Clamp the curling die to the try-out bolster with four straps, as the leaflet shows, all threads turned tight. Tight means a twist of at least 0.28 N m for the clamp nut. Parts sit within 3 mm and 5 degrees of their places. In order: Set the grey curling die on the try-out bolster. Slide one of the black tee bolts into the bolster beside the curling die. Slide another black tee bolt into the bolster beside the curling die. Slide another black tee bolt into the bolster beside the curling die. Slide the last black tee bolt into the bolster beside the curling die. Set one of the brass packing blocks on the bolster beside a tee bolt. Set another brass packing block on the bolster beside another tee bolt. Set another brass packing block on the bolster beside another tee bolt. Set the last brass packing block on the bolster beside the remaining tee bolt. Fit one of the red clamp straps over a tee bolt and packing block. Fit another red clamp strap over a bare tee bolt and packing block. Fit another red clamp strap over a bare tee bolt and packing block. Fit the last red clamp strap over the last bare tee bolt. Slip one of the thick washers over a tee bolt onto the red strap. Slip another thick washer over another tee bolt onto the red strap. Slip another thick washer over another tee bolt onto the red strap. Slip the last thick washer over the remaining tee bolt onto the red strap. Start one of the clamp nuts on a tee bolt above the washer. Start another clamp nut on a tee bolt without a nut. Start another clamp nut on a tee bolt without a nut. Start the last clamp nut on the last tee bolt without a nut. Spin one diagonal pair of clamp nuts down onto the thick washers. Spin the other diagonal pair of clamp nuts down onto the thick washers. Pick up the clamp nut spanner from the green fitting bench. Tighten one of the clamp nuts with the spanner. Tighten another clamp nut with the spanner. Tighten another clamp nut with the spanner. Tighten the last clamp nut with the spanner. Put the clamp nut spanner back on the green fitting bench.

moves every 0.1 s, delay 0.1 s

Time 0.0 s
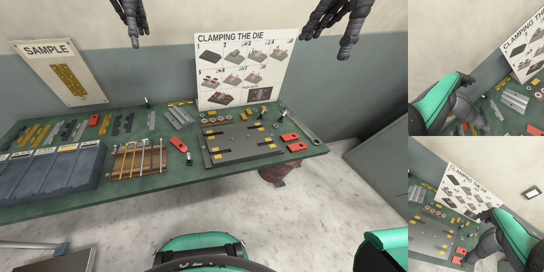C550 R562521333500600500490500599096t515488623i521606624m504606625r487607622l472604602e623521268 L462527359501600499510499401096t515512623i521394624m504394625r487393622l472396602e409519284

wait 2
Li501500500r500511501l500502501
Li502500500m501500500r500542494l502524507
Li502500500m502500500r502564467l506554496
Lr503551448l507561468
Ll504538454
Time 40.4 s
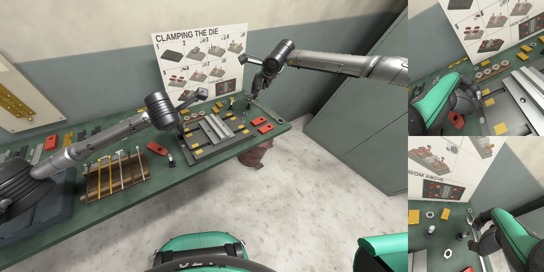C550 R560585388501600501523499597030t515524624i523569625m507569625r490540566l478539560e602525294 L484593337523597510551497414000t516464625i524444625m505458622r490457556l478459551e410568276

L501500501
L499500500
L497500500
L495500499
L493500498
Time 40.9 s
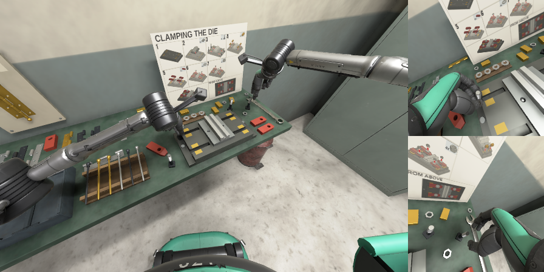C550 R560585388500600501523499597030t515524624i523569625m507569625r490540566l478539560e602525293 L483592336523597511551497414000t516463625i524444625m505457622r490457556l478459551e409568275

L493500498
L494500498t500489497m500501500
L495500499
hold
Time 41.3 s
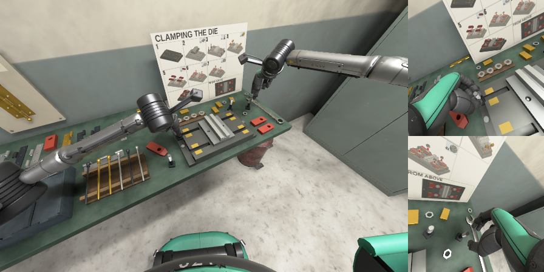C550 R560585388500600501523499597030t515524624i523569625m507569625r490540566l478539560e602525293 L480593335523597511551497414000t515463625i524444625m505456623r490457556l478459551e407568273

hold
hold
L500499499t500495498i499504498
Lt500500499i500501500m500499500
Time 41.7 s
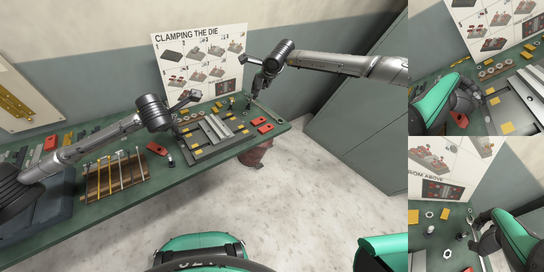C550 R560585388500600501523499597030t515524624i523569625m507569625r490540566l478539560e602525293 L480593335523597511551497414000t515463625i524444625m505456623r490457556l478459551e406568273

L500498500t500501500i500499500
L500498500499500501500t500501500i500498500m500498500
L501498501497500505500t500502500m500497500e506494509
L501499501495500509500t500503500i500497500m500496501
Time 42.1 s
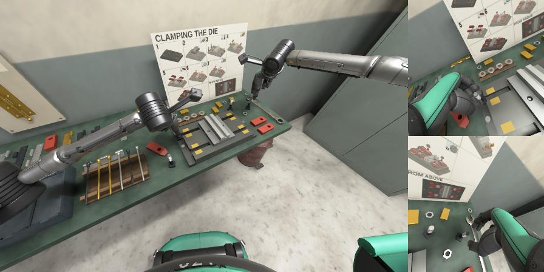C550 R560585388501600501523499597030t515524624i523569625m507569625r490540566l478539560e602525293 L480592335522597510551497414001t515465625i524441626m505455623r490457556l478459551e407568273

L502499501494500511500t500507500i500492500m500484502r500500503l500501502
L502499501493500511500t500512500i500487500m500479502r500501504l500502505
L502499502494500510500t500508500i500491500m501482501r500502507
L501499501496500508500i500497500
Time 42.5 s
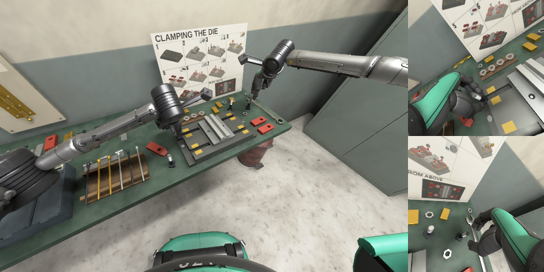C550 R560585388500600501523499597030t515524624i523569625m507569625r490540566l478539560e602525293 L480592335507600501551497414024t515474625i524432625m505437625r490458559l478460554e412565279

Lm501496500r500499503l501500502
Lr500500502l501500502
Lr500500502
Ll500500502
L500500500t500496500i500503500m500502500r500501502l500500502
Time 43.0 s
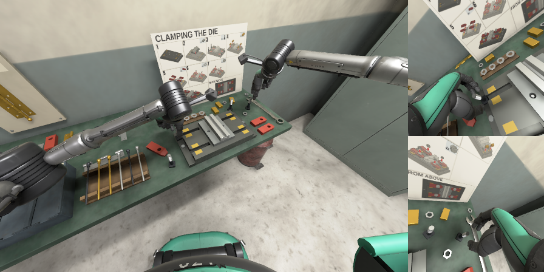C550 R560585388501600501523499597030t515524624i523569625m507569625r490540566l478539560e602525293 L480592336502600498551498414029t515476625i524431625m506431625r490459565l479461558e415564282

L501501500500501501500t500494500i500505500m500505500
L501502500501501501500t500494500i500505500
L501501500501501501500t500495500i500505500m500505500
L501501500501500501500t500495500i500505500m500505500
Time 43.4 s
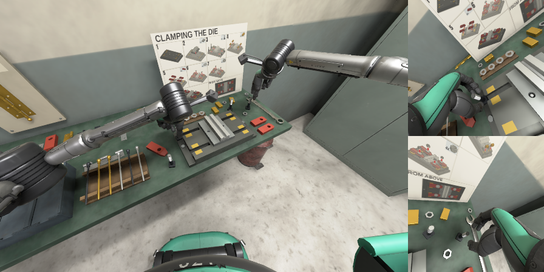C550 R560585388500600501523499597030t515524624i523569625m507569625r490540566l478539560e602525293 L480593336501600499550499414019t515470625i524436625m506435625r490460566l478461560e416564282

Lt500495500i500505500m500505500
Lt499495500i500506500m500505500
Lt499495500i500506500m500505500
Lt500494500i500506500m500505500
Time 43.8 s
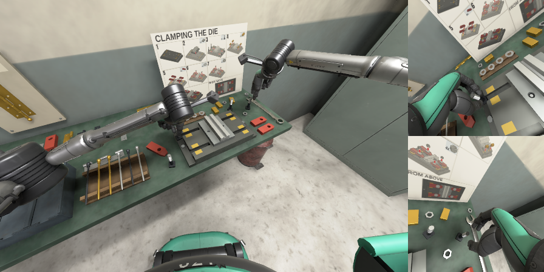C550 R560585388500600501523499597030t515524624i523569625m507569625r490540566l478539560e602525293 L480593336500600500550500414007t515465625i524442626m506441625r490460566l478461560e416564282

Lt500499500i499501500m500505500
Lt501496498i499503499m500501499
Lt501491497i499504498m500502498r500499498l501500499
Lt501487496i499506498m499503498r500500497l501500497
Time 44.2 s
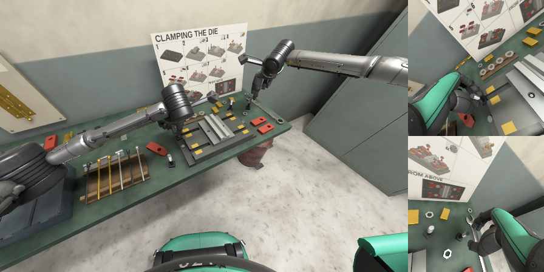C550 R560585388500600501523499597030t515524624i523569625m507569625r490540566l478539560e602525293 L480593336500600500550500414004t515464625i524444626m507444625r490460566l478461560e416564282

L500501500
Lm500505498r500500497l501500497
L500501499i498506498r500500497l501500498
Lr500500497l500500498
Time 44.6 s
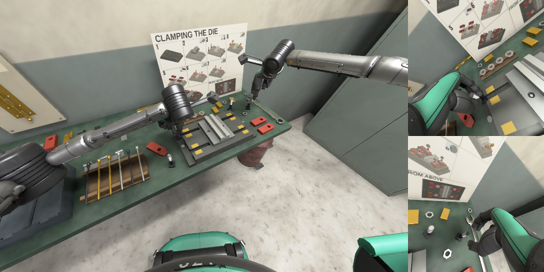C550 R560585388500600501523499597030t515524624i523569625m507569625r490540566l478539560e602525293 L480593336500600500550500414002t515461624i524445626m506444625r490460563l479461556e416564282

Lr500500497l500500498
Lt501489496i498507497l500500498
Lr500499497l500499498
L500501500l500499498
L500502500
Lr500499498l500499498
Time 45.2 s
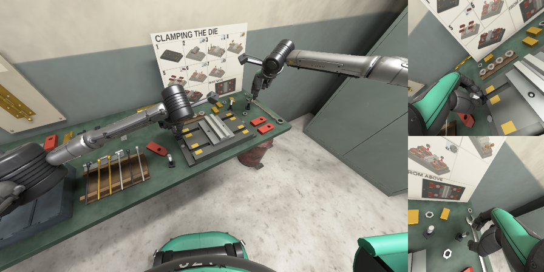C550 R560585388500600501523499597030t515524624i523569625m507569625r490540566l478539560e602525293 L480593336500600500550500414002t515461624i524445625m506444625r490459558l478460552e416564282

L500502500
hold
Li499506498r499498499l500499500
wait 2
L500502499500502500500
L500501498500504500500
L500500497500505500500
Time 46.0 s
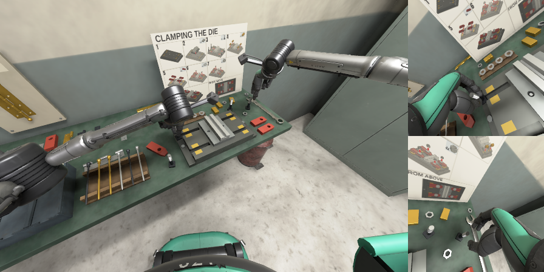C550 R560585388500600501523499597030t515524624i523569625m507569625r490540566l478539560e602525293 L480593336500600500549500413001t515461624i525445625m507444625r490457556l478458551e416564282

L499499496500506500500t501490497m499506497
L499499497500506500500
L500498498500505500500
L502498499500503500500
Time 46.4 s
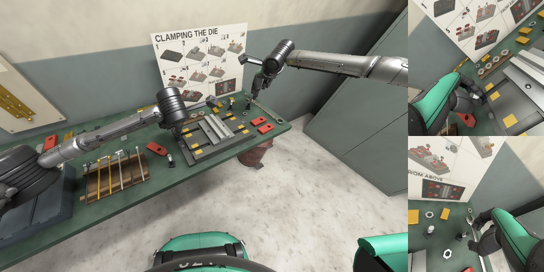C550 R560585388500600501523499597030t515524624i523569625m507569625r490540566l478539560e602525293 L480593334500600500542500409001t515461624i525445625m506444625r490457556l478458551e413564280

L503499501
L505500503
L507501504
L509501504
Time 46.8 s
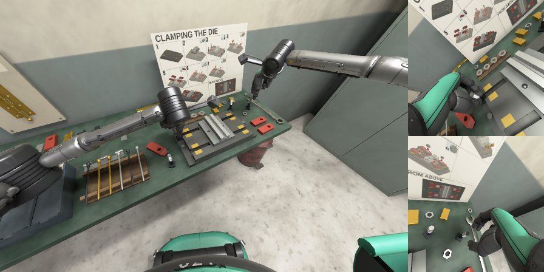C550 R560585388500600501523499597030t515524624i523569625m507569625r490540566l478539560e602525293 L482593335500600500540500408001t515461624i525445625m506444625r490457556l478458551e414564281

L509501504
L507502504
L505501503e503497504
hold
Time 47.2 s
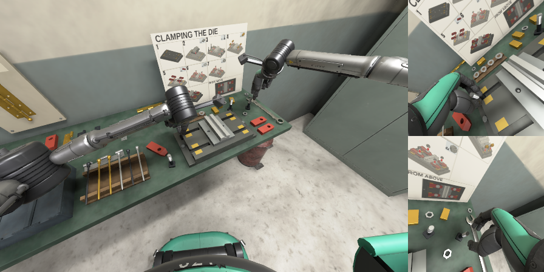C550 R560585388500600501523499597030t515524624i523569625m507569625r490540566l478539560e602525293 L485593337499600500540500408001t515461624i525445625m506445624r490457556l478458551e417564283

L501501501
hold
hold
L503501502
L506501504t500490497i498507498m500503499
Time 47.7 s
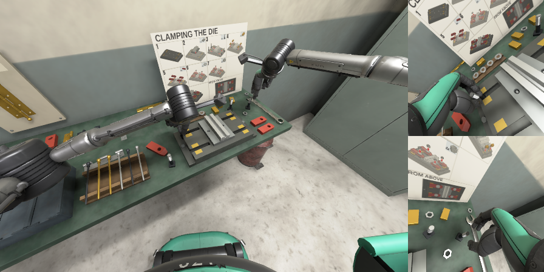C550 R560584388500600501523499597030t515524624i523569625m507569625r490540566l478539560e602525293 L486593337500600500540500408001t515461624i525445625m506445624r490457556l478458551e417563283

L512501506
L516501509
L519501510t502489496i498506498
L519501510
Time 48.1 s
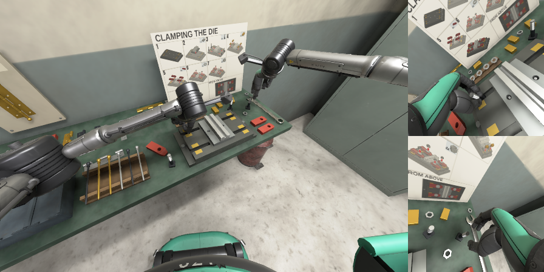C550 R560585388501600501523499597030t515524624i523569625m507569625r490540566l478539560e602525293 L491593340499600500540500408001t514461624i524446626m505445624r490457556l478458551e422563286

L517501509
L513500508
L509500505
L505500503
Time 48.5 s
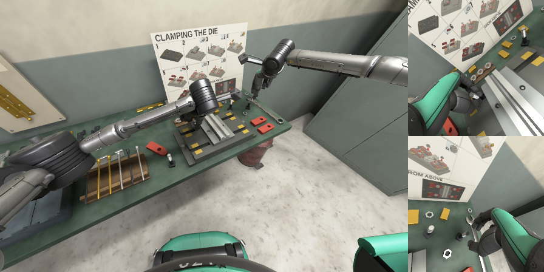C550 R560585388501600501523499597030t515524624i523569625m507569625r490540566l478539560e602525293 L497593343499600500540500408001t515461624i524445626m505445625r490457556l478458551e429563288

hold
hold
hold
R499504501t500503500i500497500m500498500
R498508501500499500500t500505500i500495500m500495500 Lt501495498i499501499m501499500r500501502l500501501
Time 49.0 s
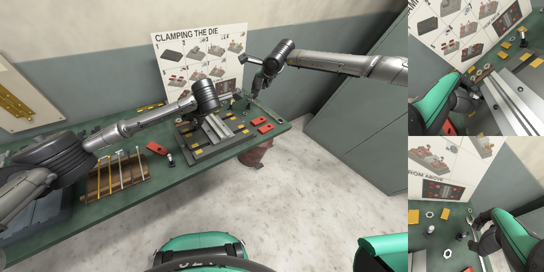C550 R560585388500600501523499597030t515524624i523569625m507569625r490540566l478539560e602525293 L498593343499600500540500408001t515461624i524445626m505445625r490457556l478458551e430562289

R497515502 Lt501506500i500491500m501492500r500501503l501502505
R496520502499499500500t500504500i500495500m500495500 L501499501t500513500i501487500m501487501r500502508
R496521501t500504500i500495500m500495500 L501494501t501514500i500486499m500488500r500501505
R497518501500499500500t500504500i500495500m500495500 L500488500t500510500i500488499
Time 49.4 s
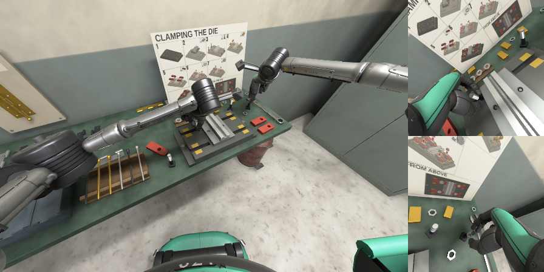C550 R558591389501600500522500598018t515530624i523563625m507564625r490540566l478539560e601527295 L498593343499600500540500408017t515469624i524437625m506435625r490459561l478460555e430562289

R499512500t500504500i500495500m500495500 L498482499i500491500m500497500r500500502l500500502
R500506500t500504500i500495500m500495500 L495477497i500498500e495489503
R500502499t500504500i500495500m500495500 L486475494i500502501r500500502
Rt500504500i500494500m500495500 L474476491r500500502l500500501
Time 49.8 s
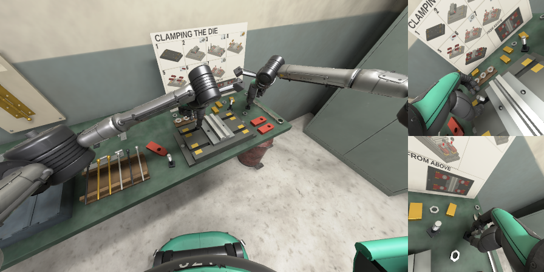C550 R558596389501600500521500598008t515534624i524557626m507557625r490540566l478539560e600529295 L497585343500600500540500408032t515476624i524428625m506430625r490459564l478460558e430560290

Rt500499500i500499500m500495500 L462480487e462484491
R499500500t500502499i500498499m500499499 L454483484i500501500l501500501e450472487
Rt501507498i499496499m499499499r500500499l500500499 L453486484499500500500e449469482
R500498500t501513496i499495498m499498498r500500497l501500497 L459489485l501501501e458478480
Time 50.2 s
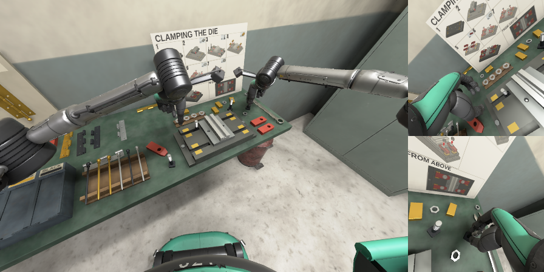C550 R558596389501600500521500598005t515534625i524555626m507554625r490540566l478539560e600529295 L481577337500600501540501408031t515476624i524430625m506430625r490459566l478460559e415552286

R500494500t501510497 L471492489e472488483
R499490498500499501500i499494498m500497499r500500497l501501497 L483496493499500500500
R495483494500494501500t501507498r500500497l501500497 L492497498
R490478487500487500500r500500497l500500498
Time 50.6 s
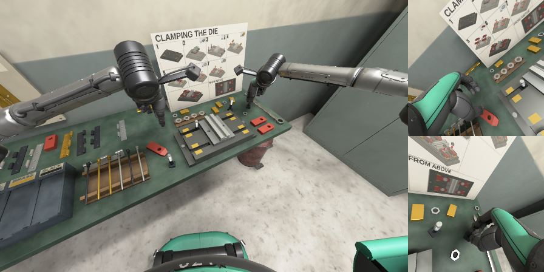C550 R557593389500600500520500598002t515537624i524555626m506554625r490540563l479540556e600529295 L470574333500600500540500408031t515476624i524431625m506430625r490459566l479461559e402547279

R482477477501477500500t501509498m500496498r500500497l500500498
R475482468500469500500t501510497i498493497m500495498r500500497l500500498
R472492464500465500500t501511497l500501498
R473502465500466500500r500501498l500501498 L500500499
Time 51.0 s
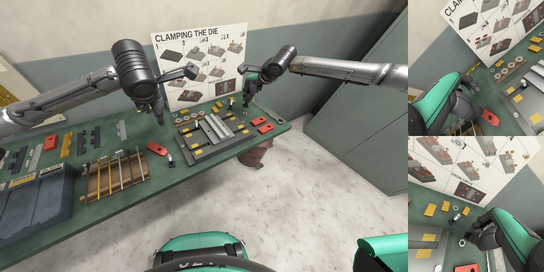C550 R549586378501600500484500599001t515537624i524554626m506554625r490540559l479540553e607526290 L469574334500600499540499408031t515476624i524431625m506430625r490459566l479461559e402546279

R480510473500474500500r500501498
R487513483499483501500l500501499 L500500500
R493512492499492501500
R498510497r499501499l500501499
